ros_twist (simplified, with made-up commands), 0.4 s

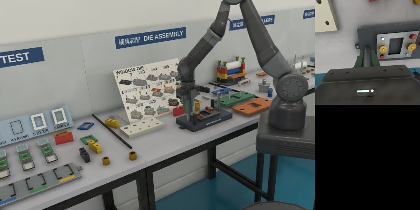R 495 -10 85, 1 0 -100, -58 -81 0, 20. Base. Camera 127 1200 600, 38 -86 -35, -92 -38 -7

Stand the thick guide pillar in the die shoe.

twist: {linear: {x: 0.001, y: 0.002, z: -0.040}, angular: {x: 0.00, y: 0.00, z: 0.00}}
gripper: {position: 0.000}
cmd_vel: {linear: {x: 0.000, y: 0.000}, angular: {z: 0.000}}
